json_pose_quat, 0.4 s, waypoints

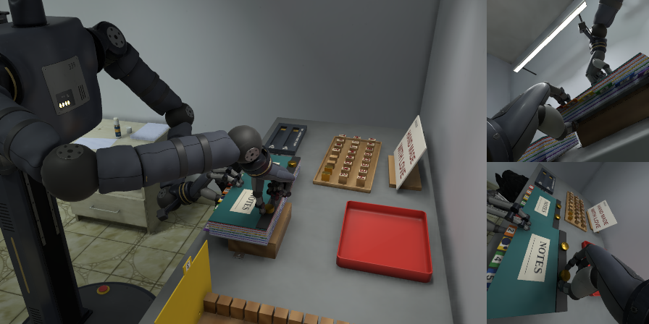R 619 4 892, 0 -1 -100, 35 94 -1, 14, tips 16 26 124, 15 67 126, 7 45 63, -10 43 56, -22 42 51. L 501 114 848, 99 2 -17, -17 -1 -99, 34, tips 15 -21 124, 24 -71 125, 6 -71 125, -11 -43 55, -22 -42 51. Base. Camera 846 -816 1433, -29 84 -45, 95 32 -2
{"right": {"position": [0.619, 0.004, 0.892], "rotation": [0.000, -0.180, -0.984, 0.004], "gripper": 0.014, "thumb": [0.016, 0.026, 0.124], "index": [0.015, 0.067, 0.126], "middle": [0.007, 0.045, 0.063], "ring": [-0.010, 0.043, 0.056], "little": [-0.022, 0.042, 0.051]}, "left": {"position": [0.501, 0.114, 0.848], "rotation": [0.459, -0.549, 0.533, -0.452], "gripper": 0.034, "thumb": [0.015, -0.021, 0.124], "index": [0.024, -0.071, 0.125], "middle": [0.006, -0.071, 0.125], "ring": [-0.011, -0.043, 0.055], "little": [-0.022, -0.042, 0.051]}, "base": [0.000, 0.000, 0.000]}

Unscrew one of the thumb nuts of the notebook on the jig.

{"right": {"position": [0.618, 0.005, 0.893], "rotation": [-0.001, -0.478, -0.879, 0.002], "middle": [0.007, 0.044, 0.067], "ring": [-0.010, 0.041, 0.059], "little": [-0.022, 0.041, 0.054]}, "left": {"position": [0.500, 0.115, 0.848], "rotation": [0.453, -0.553, 0.538, -0.446], "gripper": 0.019, "thumb": [0.019, -0.068, 0.102], "index": [0.021, -0.049, 0.118], "middle": [0.006, -0.051, 0.117], "ring": [-0.010, -0.044, 0.055]}}
